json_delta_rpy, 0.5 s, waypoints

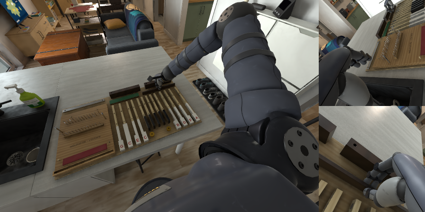R 608 -367 948, 3 -1 -100, 98 -19 3, 3, tips 15 38 124, 24 56 125, 6 56 126, -10 40 59, -21 40 54. L 520 441 1132, 10 -28 -96, -34 89 -30, 96, tips 15 12 123, 21 -106 124, 4 -106 125, -13 -107 122, -28 -104 102. Base. Camera 113 -41 1500, 51 -34 -79, -55 -83 0

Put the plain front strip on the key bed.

{"right": {"position": {"x": -16.1, "y": -5.7, "z": 35.4}, "rotation": {"roll": 0.0, "pitch": 0.0, "yaw": 0.5}, "grip": 0.00, "thumb": {"thumb_x": 1.0, "thumb_y": 13.8, "thumb_z": -4.9}, "index": {"index_x": -1.3, "index_y": -6.4, "index_z": -2.4}, "middle": {"middle_x": -0.5, "middle_y": -7.6, "middle_z": -3.3}, "ring": {"ring_x": 0.0, "ring_y": 1.1, "ring_z": -2.1}, "little": {"little_x": -0.1, "little_y": 1.1, "little_z": -2.1}}, "left": {"position": {"x": -0.1, "y": 0.0, "z": 0.1}, "thumb": {"thumb_x": -0.1, "thumb_y": 0.0, "thumb_z": 0.0}, "index": {"index_x": 0.0, "index_y": 0.1, "index_z": 0.0}, "middle": {"middle_x": 0.0, "middle_y": 0.1, "middle_z": 0.0}}}
